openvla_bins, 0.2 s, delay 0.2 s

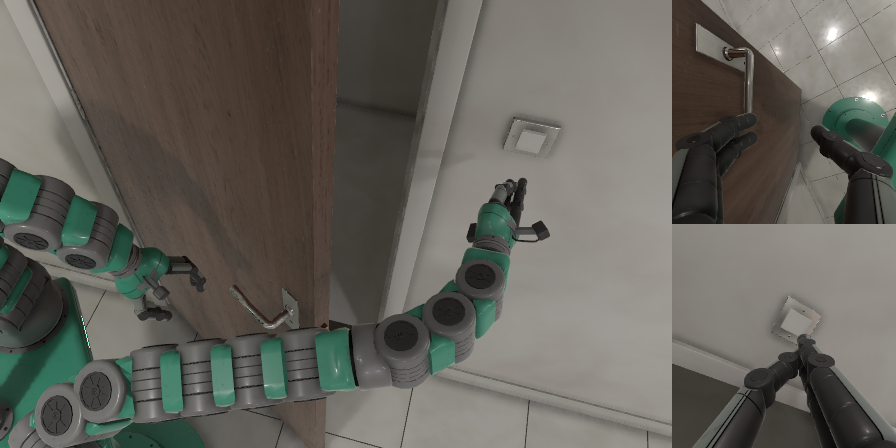R 299 -74 1054, 35 -74 57, 46 67 59, 0, tips 0 19 142, 12 24 158, -12 24 158. L -280 135 1107, 38 49 79, -68 72 -13, 59, tips 0 39 145, 12 -37 146, -12 -37 147. Camera 2098, 2 -56 -83

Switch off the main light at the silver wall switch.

133 119 133 137 128 134 0 128 128 129 128 128 128 128 128 128 128 128 128 128 128 128 119 128 128 128 128 128 128 128 128 128
